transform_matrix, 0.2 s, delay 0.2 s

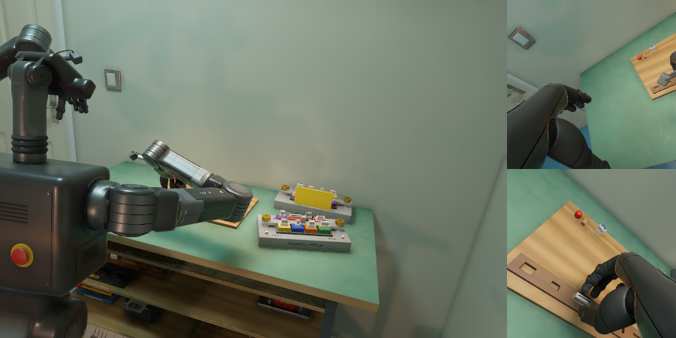R 537 -128 52, 0 -1 -100, 99 -17 0, 18, tips 15 30 124, 24 63 126, 6 63 126, -10 40 66, -21 39 59. L 386 125 361, 0 0 -100, -100 0 0, 96, tips 15 12 123, 21 -106 124, 4 -106 125, -13 -107 122, -28 -104 102. Base. Camera -558 -544 598, 93 10 -34, 14 -99 9
right matrix: 0.169 0.986 0.002 0.537 0.986 -0.169 -0.008 -0.128 -0.007 0.003 -1.000 0.052; gripper: 0.018; thumb: 0.015 0.030 0.124; index: 0.024 0.063 0.126; middle: 0.006 0.063 0.126; ring: -0.010 0.040 0.066; little: -0.021 0.039 0.059
left matrix: -0.001 -1.000 -0.004 0.386 -1.000 0.001 0.003 0.125 -0.003 0.004 -1.000 0.361; gripper: 0.096; thumb: 0.015 0.012 0.123; index: 0.021 -0.106 0.124; middle: 0.004 -0.106 0.125; ring: -0.013 -0.107 0.122; little: -0.028 -0.104 0.102
base: 0.000 0.000 0.000

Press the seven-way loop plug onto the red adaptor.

right matrix: 0.168 0.986 0.002 0.537 0.986 -0.168 -0.007 -0.129 -0.007 0.003 -1.000 0.052
left matrix: -0.001 -1.000 -0.004 0.386 -1.000 0.001 0.004 0.125 -0.004 0.004 -1.000 0.361
